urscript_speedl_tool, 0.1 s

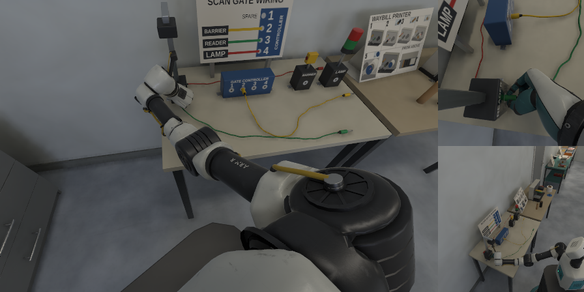R -151 559 670, -36 70 62, 89 45 0, 0, tips 8 35 123, 16 56 126, 7 45 63, -10 43 56, -22 42 51. Base. Head -40 52. Camera 612, 3 81 59, 100 -3 0

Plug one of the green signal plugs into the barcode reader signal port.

speedl(in_tool([0.000, 0.000, 0.000, 0.00, 0.00, 0.00]), a=5)
rq_move(255)
set_thumb([0.000, 0.000, 0.000])
set_index([0.000, 0.000, 0.000])
set_middle([0.000, 0.000, 0.000])
set_ring([0.000, 0.000, 0.000])
set_little([0.000, 0.000, 0.000])
set_base([0.000, 0.000, 0.00])
set_head([0.00, 0.00])
